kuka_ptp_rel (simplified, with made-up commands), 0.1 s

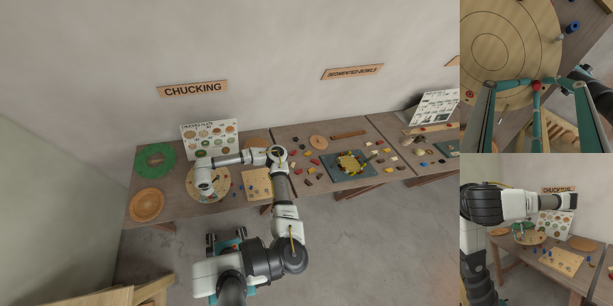R joints 92 18 -94 109 -92 86 86, 377 60 60, 0 0 -100, -100 -9 0, 30, tips 0 -21 199, 18 11 199, -18 11 199. Torso joints 331. Base. Head -10 58. Camera 90 -16 1007, 52 -9 -85, -17 -98 0

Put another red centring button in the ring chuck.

GRIP(32.6)
